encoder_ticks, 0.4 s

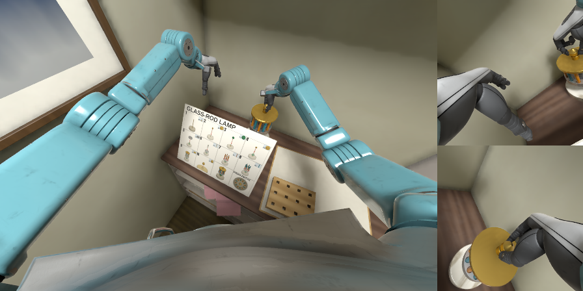R joints 43 27 -24 81 22 -78 25, 600 -303 250, 0 0 -100, 99 -15 0, 10, tips 15 29 124, 15 63 126, 7 44 66. L joints 76 -7 -48 40 47 -57 -1, 656 -57 355, 10 -11 -99, -80 58 -15, 96, tips 15 12 123, 21 -106 124, 4 -106 125. Torso joints 456. Base. Camera 99 -10 702, 57 -8 -82, -14 -99 0
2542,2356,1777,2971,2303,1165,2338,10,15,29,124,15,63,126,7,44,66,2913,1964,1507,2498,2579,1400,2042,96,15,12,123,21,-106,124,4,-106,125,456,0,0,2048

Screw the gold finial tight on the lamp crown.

2585,2238,1765,2901,2022,985,2711,0,16,43,120,18,48,121,7,45,62,2913,1964,1507,2498,2579,1401,2042,96,15,12,123,21,-106,124,4,-106,125,456,0,0,2048
